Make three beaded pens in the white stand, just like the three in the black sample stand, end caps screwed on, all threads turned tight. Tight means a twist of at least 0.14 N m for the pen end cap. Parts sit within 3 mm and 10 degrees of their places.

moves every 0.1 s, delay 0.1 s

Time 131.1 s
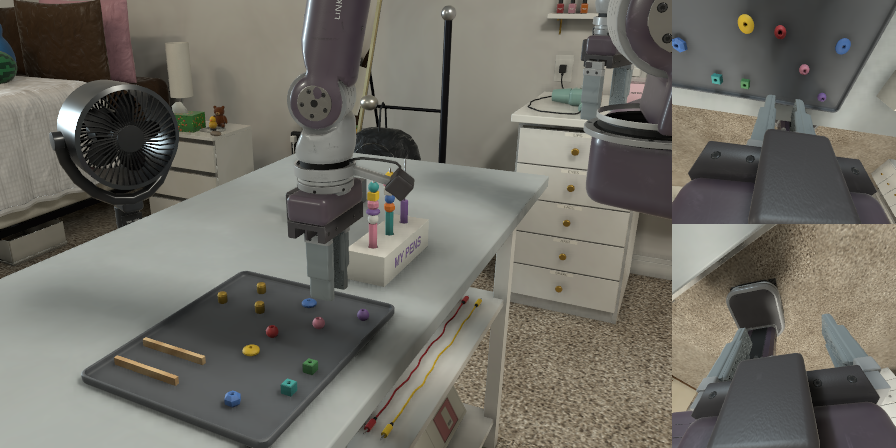C521 R614555527500600501573500569094e632440492 L494591421501600501547499588023e513469414

L491519472
L495512482
L498506490
hold
hold
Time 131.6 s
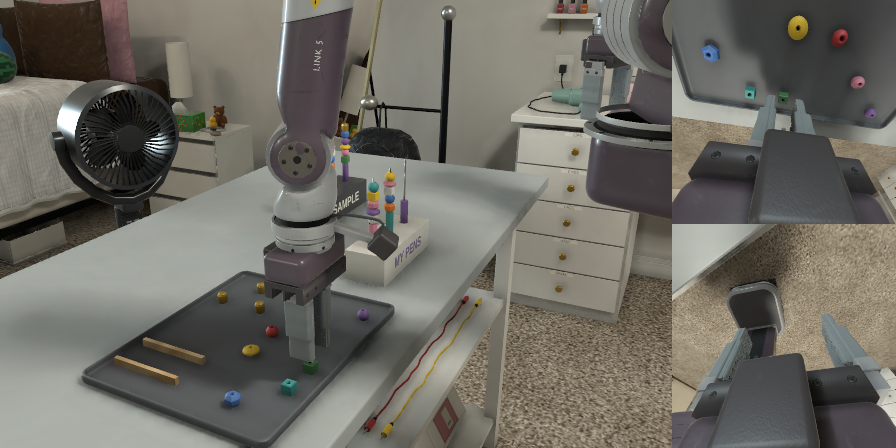C521 R614555527500600501573500569094e632440492 L490599410500600500547500588023e509474408

hold
hold
L501507500
L500514500
L500514500
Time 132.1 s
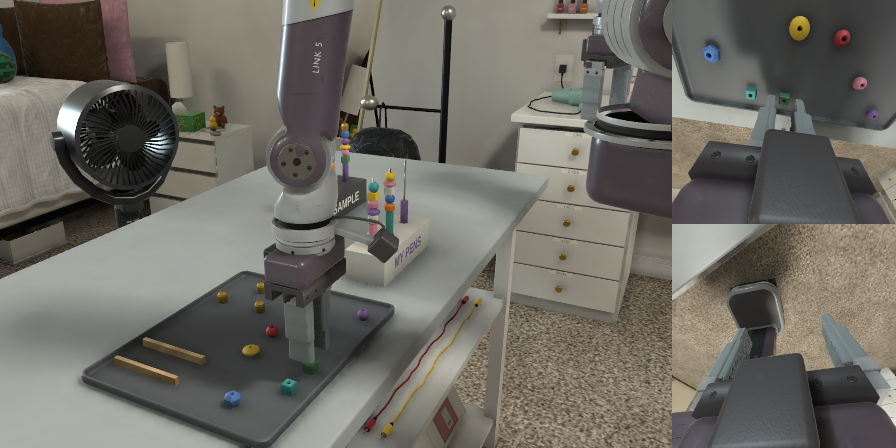C521 R615555527500600501573500569094e632440492 L490600410500600500547500588023e508476408

L501510500
hold
L501500499
L501499499500500500487
hold
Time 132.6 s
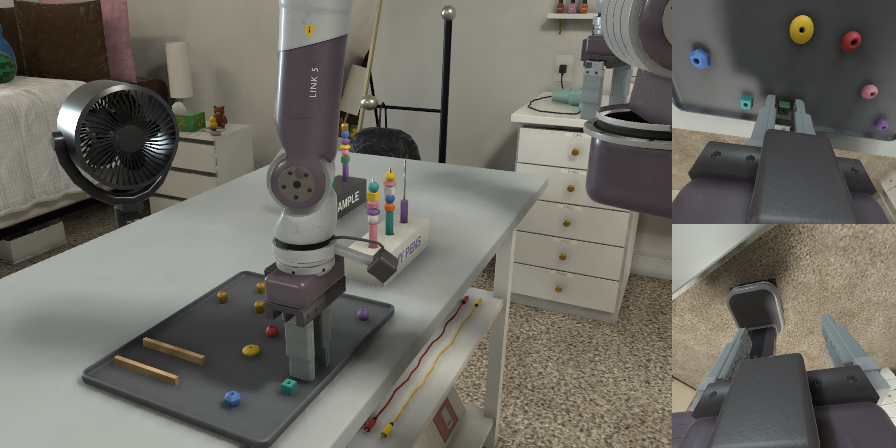C521 R614555527500600501573500569094e632440492 L490605410500600500547500588023e506480408

hold
hold
L501497500
L502487502
L503476506
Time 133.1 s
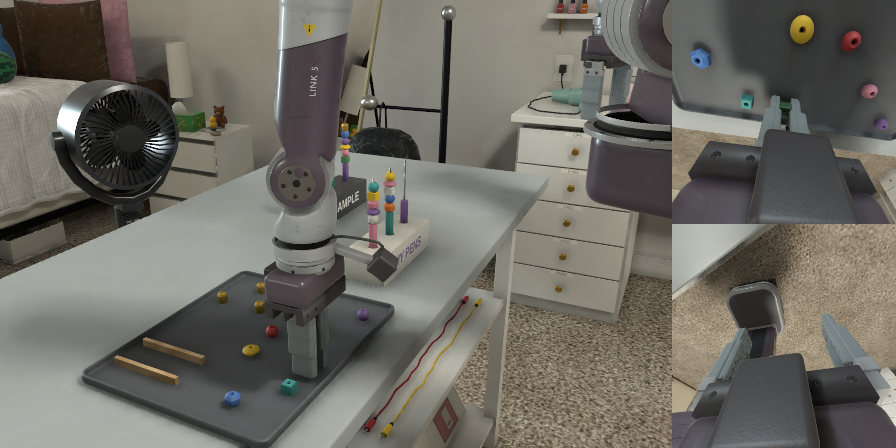C521 R614555527500600501573500569094e632440492 L490603410500600500547500588013e507478409

L508471518
L513469532
L516469540
L516470541
L516470541
